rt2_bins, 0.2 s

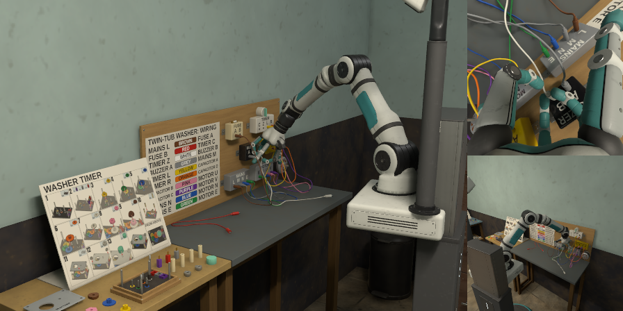R 671 -303 162, 51 13 -85, 85 -21 48, 18, tips 0 -17 132, 109 -35 132, 11 13 132, -11 12 132, -112 -36 130. Base. Camera -256 1889 721, 42 -88 -22, -90 -43 0

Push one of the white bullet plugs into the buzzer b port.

0 132 126 129 123 113 122 234 128 128 128 128 128 128 128 128 128 128 128 128 128 128 128 128 128 128
